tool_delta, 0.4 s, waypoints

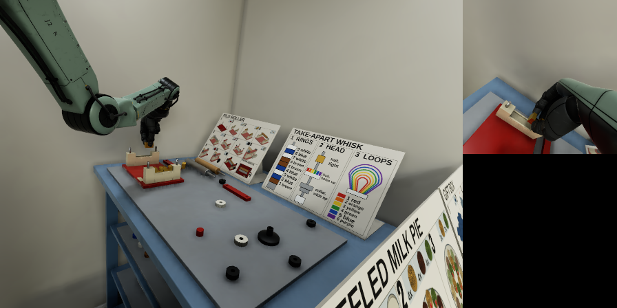R -330 241 978, 1 100 -1, -63 1 78, 9, tips 20 41 149, 30 70 150, 8 69 150, -14 51 67. Base. Camera 370, 3 25 97, 99 -13 0

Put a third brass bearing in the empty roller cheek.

R503508515499500498491t500518494i499492497m500491495r500500500 B500500500
